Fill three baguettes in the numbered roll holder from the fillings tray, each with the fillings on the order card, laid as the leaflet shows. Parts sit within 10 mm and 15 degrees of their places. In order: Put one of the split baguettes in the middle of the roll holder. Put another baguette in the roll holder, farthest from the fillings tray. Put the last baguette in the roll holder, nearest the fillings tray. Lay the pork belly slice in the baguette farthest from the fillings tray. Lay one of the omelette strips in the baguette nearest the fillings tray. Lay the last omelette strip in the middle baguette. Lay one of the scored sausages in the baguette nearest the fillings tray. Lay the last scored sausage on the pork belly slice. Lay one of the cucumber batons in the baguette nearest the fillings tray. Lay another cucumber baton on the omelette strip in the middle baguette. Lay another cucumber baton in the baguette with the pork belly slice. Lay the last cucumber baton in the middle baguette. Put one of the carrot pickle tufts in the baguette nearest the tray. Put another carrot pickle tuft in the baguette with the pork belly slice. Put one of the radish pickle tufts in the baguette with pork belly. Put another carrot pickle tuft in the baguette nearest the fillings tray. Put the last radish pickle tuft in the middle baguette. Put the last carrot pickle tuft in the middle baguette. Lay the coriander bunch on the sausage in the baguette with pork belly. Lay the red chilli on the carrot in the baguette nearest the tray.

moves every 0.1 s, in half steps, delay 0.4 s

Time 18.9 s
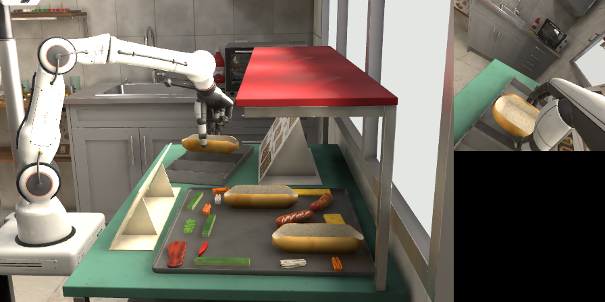C515 R481611690500600499528501596086t522513676i533620678m509621678r485561579l469560572e381532621

R499534494
R499532496
R499530496
R499524496t501507500i500497500m499496499
R498512498t500502500i500499500m500499500
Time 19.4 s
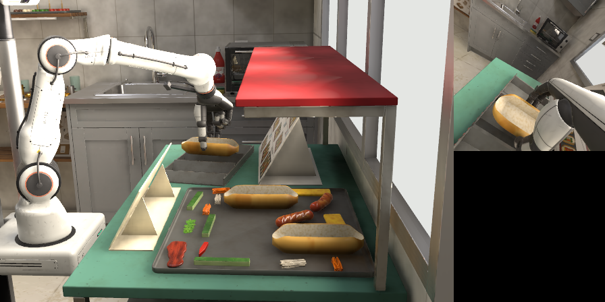C515 R481615689500600500527500596086t522513676i533620678m509621678r485561579l469560572e382532621

Rt500499500i500501500m500501500
Rt500499500i500501500m500501500
Rt500499500i500502500m500502500
Rt500498500i500503500m500502500
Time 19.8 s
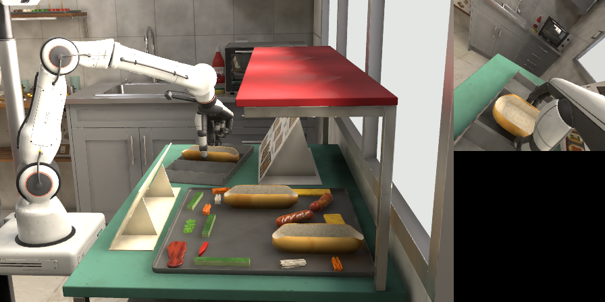C515 R481622689499600500527500596086t522513676i534620678m509621678r485561579l469560572e383532621

Rt500497500i500504500m500504500
Rt500497500m500503500r500500501l500500501
Ri500501500m500501500r500499502l500499502
Rr500499502
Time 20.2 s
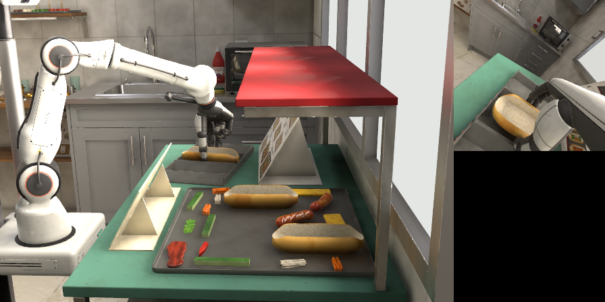C515 R481622689500600500527500596090t522511676i534622678m509622678r485561579l469560572e383532621

Rr501498508l500498504
Rr501498506l501497508
Rr500499504l501499506
Rr499500503l501500502
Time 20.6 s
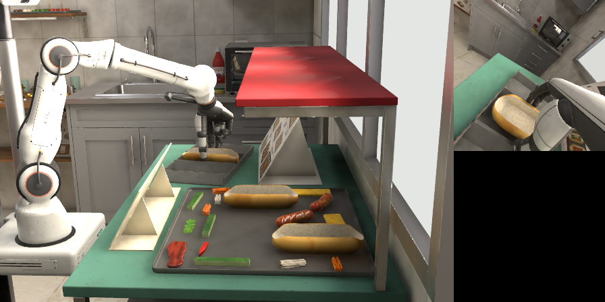C515 R481622689500600500527500596097t522508676i534626678m509626678r485560581l468559573e383532621

Rl501500502
R498496498r500500503
R497484497503500497500r500500503l500500502
R498472492505500495500t499497500i500502500m500503500r500500503l500500502
